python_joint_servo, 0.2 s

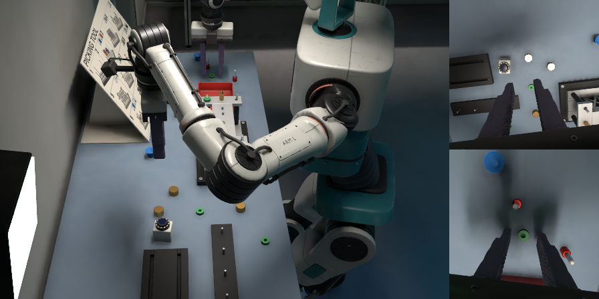R joints 97 63 -102 107 91 -83 -57, 437 -314 26, 0 0 -100, -98 -20 0, 42. L joints 115 63 -86 105 109 -111 -116, 399 320 229, 0 0 -100, 31 -95 0, 32. Torso joints 330. Base. Camera 77 1147 981, 16 -74 -65, -97 -22 2
right.servo_j([1.691, 1.091, -1.783, 1.869, 1.593, -1.455, -1.000])
right.gripper.move(0.042)
left.servo_j([2.001, 1.097, -1.504, 1.839, 1.897, -1.944, -2.021])
left.gripper.move(0.032)
torso.move(0.330)
base.move(0.000, 0.000, 0.000)

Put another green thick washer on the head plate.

right.servo_j([1.670, 1.090, -1.789, 1.867, 1.576, -1.434, -0.999])
